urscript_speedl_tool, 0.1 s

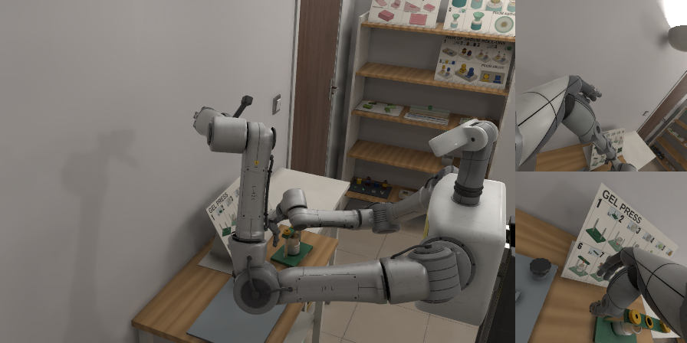R 63 1098 1649, 1 100 0, -73 0 68, 57, tips 13 14 134, 26 87 136, 7 87 135, -11 43 71. L -63 485 1257, 39 45 80, 85 16 -50, 104, tips 9 10 133, 25 -112 135, 7 -113 135, -11 -113 131. Base. Camera 1252, 1 44 90, 100 -3 0

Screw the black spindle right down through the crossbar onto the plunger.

speedl(in_tool([0.120, 0.016, 0.033, -0.01, -0.01, -0.73]), a=5) # right
rq_move(114) # right
set_thumb([0.000, 0.000, 0.000]) # right
set_index([0.000, 0.000, 0.000]) # right
set_middle([0.000, 0.000, 0.000]) # right
set_ring([0.000, 0.000, 0.000]) # right
speedl(in_tool([0.000, 0.000, 0.000, 0.00, 0.00, 0.00]), a=5) # left
rq_move(0) # left
set_thumb([0.000, 0.000, 0.000]) # left
set_index([0.000, 0.000, 0.000]) # left
set_middle([0.000, 0.000, 0.000]) # left
set_ring([0.000, 0.000, 0.000]) # left
set_base([0.000, 0.000, 0.00])
